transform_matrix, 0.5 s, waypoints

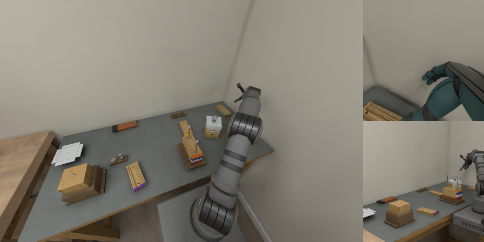R 528 -474 171, 61 4 -79, 7 -100 0, 72, tips 13 -3 104, 18 81 105, 4 82 105. Base. Camera 17 130 631, 68 -24 -69, -34 -94 0
matrix: 0.791 0.071 0.607 0.528 0.056 -0.997 0.044 -0.474 0.609 -0.001 -0.793 0.171; gripper: 0.072; thumb: 0.013 -0.003 0.104; index: 0.018 0.081 0.105; middle: 0.004 0.082 0.105
base: 0.000 0.000 0.000

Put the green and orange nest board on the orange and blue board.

matrix: 0.793 0.106 0.600 0.597 0.086 -0.994 0.062 -0.450 0.603 0.003 -0.798 0.051; thumb: 0.013 -0.004 0.104; index: 0.018 0.082 0.105; middle: 0.003 0.082 0.105
